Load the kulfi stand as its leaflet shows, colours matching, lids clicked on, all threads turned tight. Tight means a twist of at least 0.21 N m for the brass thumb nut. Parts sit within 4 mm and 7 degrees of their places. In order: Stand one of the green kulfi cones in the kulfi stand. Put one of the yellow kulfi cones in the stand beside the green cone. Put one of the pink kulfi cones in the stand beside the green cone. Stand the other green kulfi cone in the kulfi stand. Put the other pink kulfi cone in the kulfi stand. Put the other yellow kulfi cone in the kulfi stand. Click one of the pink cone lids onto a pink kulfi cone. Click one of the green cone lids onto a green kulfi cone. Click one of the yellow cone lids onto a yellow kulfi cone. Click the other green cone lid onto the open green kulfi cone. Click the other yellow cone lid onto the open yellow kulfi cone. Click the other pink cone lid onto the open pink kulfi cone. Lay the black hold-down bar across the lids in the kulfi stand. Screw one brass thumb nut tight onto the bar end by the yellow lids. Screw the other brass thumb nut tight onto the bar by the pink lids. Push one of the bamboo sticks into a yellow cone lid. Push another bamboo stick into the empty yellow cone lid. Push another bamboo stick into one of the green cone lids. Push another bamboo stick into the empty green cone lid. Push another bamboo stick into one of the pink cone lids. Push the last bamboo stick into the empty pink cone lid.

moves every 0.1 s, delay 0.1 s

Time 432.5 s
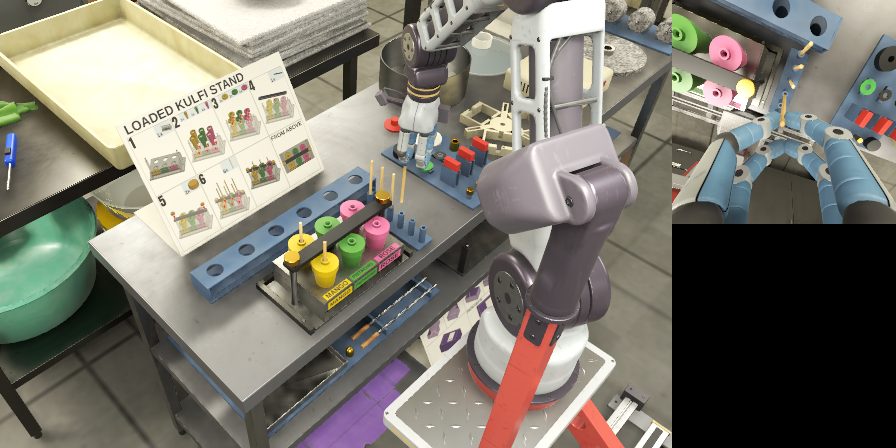C545 R540696491500600500537500593001t518491646i518507646m482505646r482495646e564574423

R475453485
R467462480
R459475474
R455486472
R453497470
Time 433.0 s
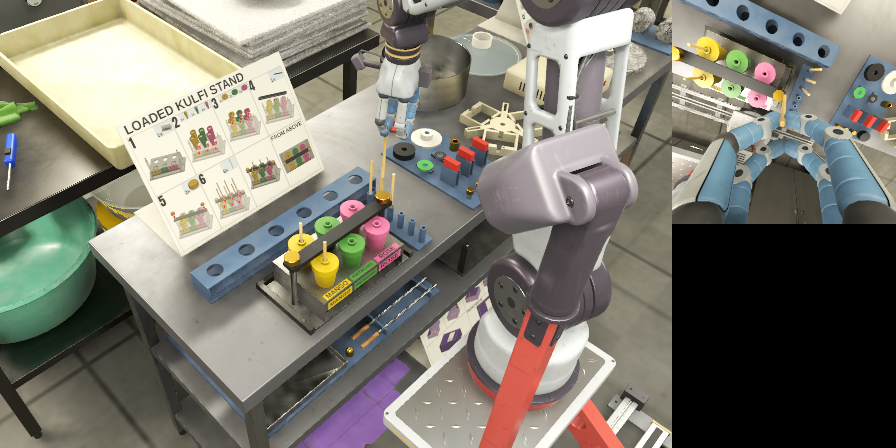C545 R527675482501600500537499593001t518491646i518507646m482505646r482495646e565569408

R453505471
R456511473
R463514477
R476516484
R488516492
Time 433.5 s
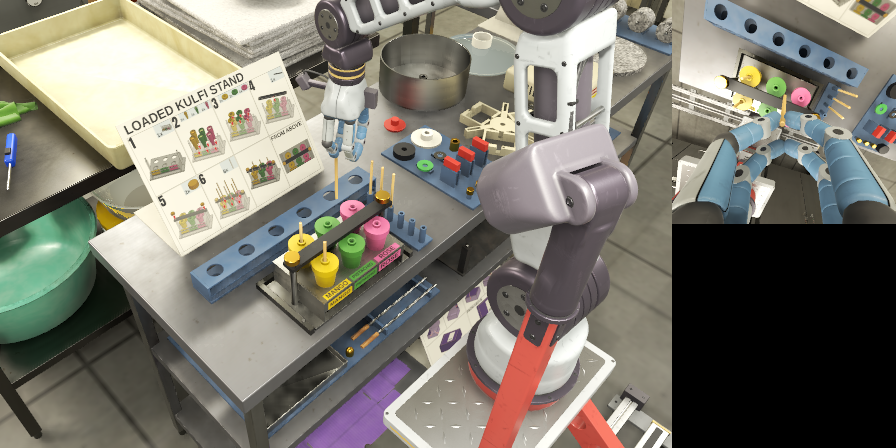C545 R503678467501600500537499593001t518491646i518507646m482505646r482495646e558570406

R496510498
R499504500
hold
hold
R502507500499500501500
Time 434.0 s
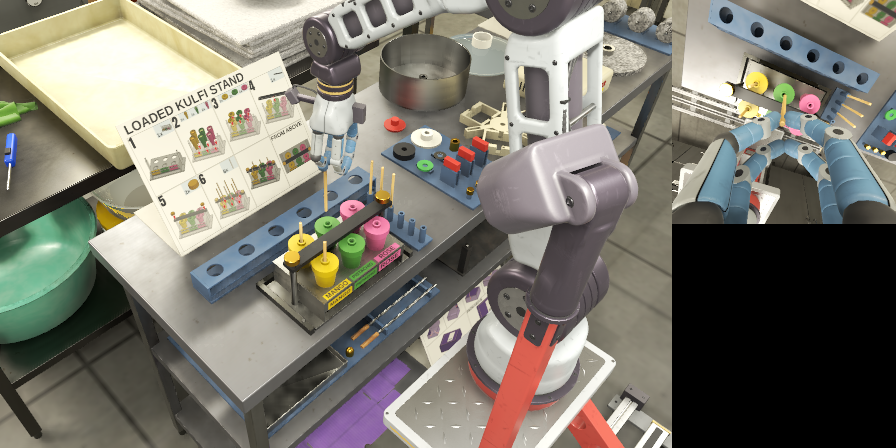C545 R501682465500600500537500593001t518491646i518507646m482505646r482495646e557570407

R504514500497500501500
R504517500
R502515500499500501500
R500512500
R500513500
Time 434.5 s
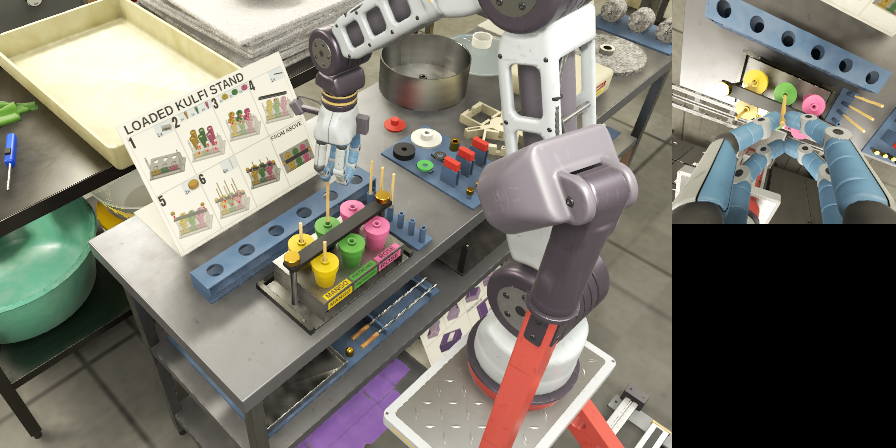C545 R502689465499600497537503593001t518491646i518507646m482505646r482495646e554572411

R500520500t500512495i500485494
R500528500
R500533500
R500534500t500508497i500488495m500489495r500511495
R500530500t500503499i500496498m500496498r500504498
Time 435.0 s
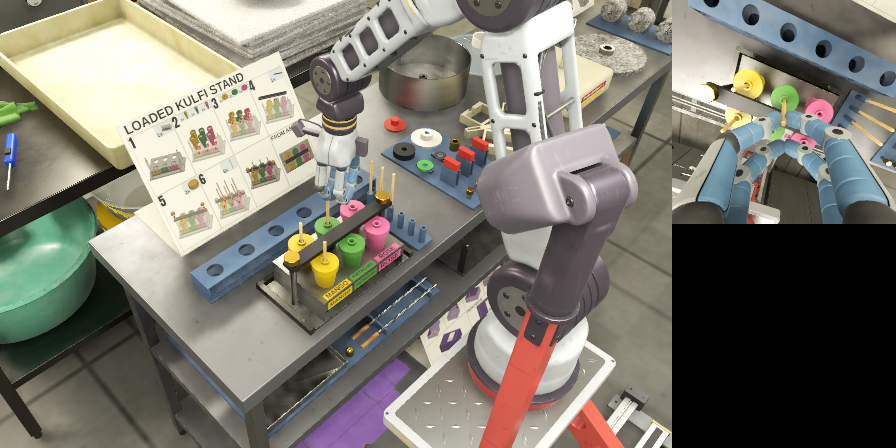C545 R502703465499600497537503593001t518491646i518508647m482505646r482494646e548575418

R501524500t500499500i500500499m500501500r500499500
R500514500i500501500
R500508500t500499500m500501500r500499500
R500503500i500501500
Rt500497500i500503500m500502500r500498500
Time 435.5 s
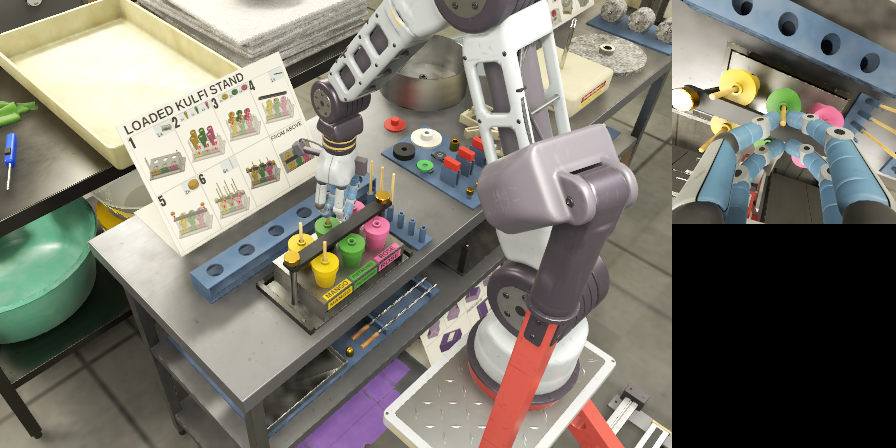C545 R502710465499600497537503593004t518489647i518510647m482508646r482492646e545577421

Rt500492499i500508499m500508500r500492500
Rm500510500r500491500
Rt500495500r500492500
hold
R500495500t500500501
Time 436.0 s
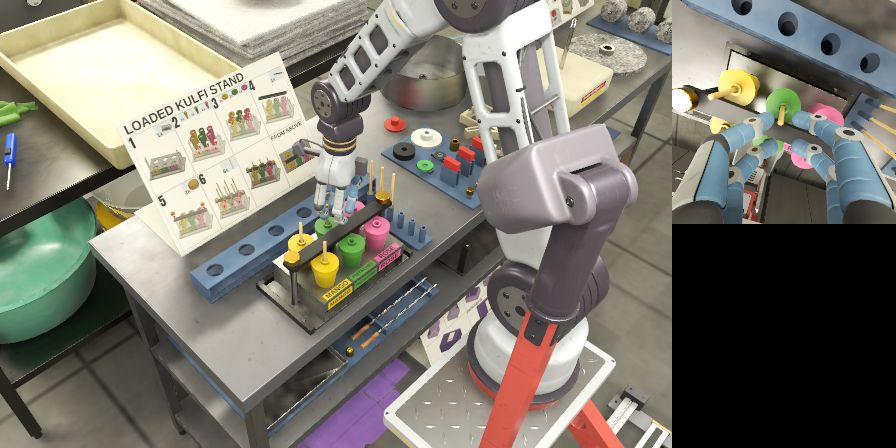C545 R502710465499600497537503593020t518482646i518518646m482517646r482483646e545577421

R500486500
R502475502
R506466505
R514468513
R525481522501500499500
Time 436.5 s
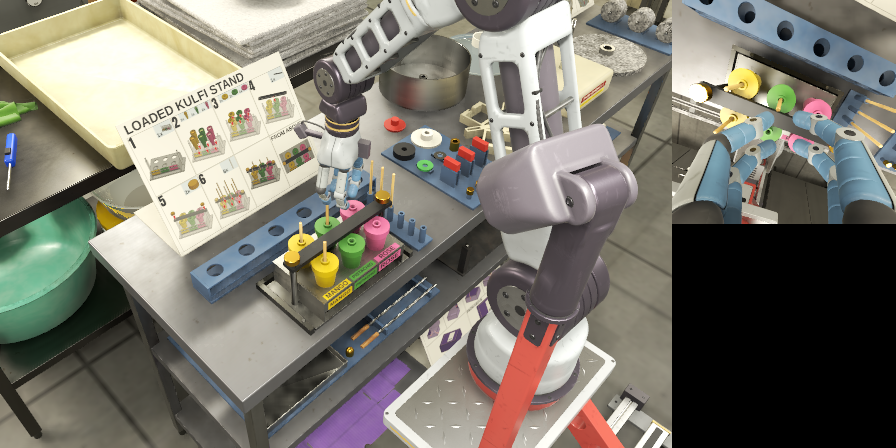C545 R505698468498600497537503593020t518482647i518518646m482518646r482483646e552573416

R533497531
R538507535
R541513537501500499500
R542515537
R539514536
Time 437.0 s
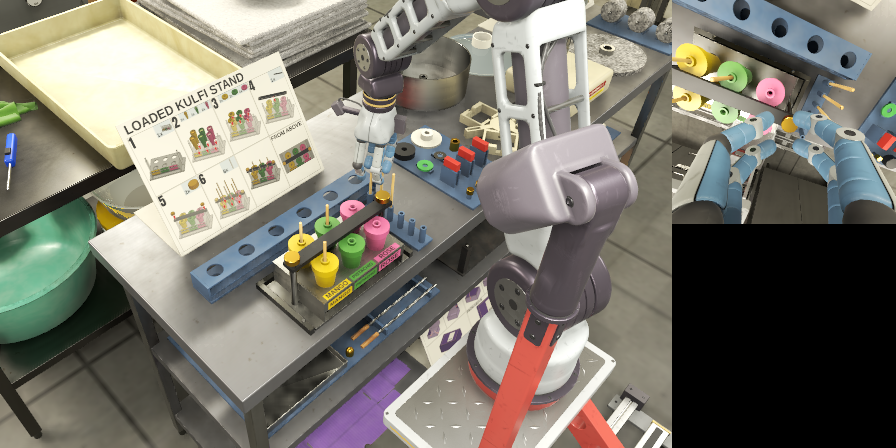C545 R522700484499600498537502593020t518482647i518518646m482518646r482483646e556575422

R535514533
R527514524502500499500
R516516514
R506513506
R502507502
